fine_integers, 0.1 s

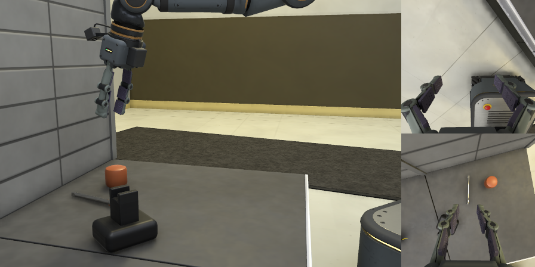R 598 -509 224, 15 -27 -95, -87 -49 0, 40. L 422 216 162, 0 0 -100, 0 -100 0, 106. Camera 824 255 326, -49 -85 -20, -87 50 0
59798,-50927,22449,25510,-14902,4053,3992,42229,21619,16214,-31396,-3,36,10599

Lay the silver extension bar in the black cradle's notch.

59801,-50896,20150,25514,-14902,4071,3990,42228,21600,13899,-31406,-3,18,10600
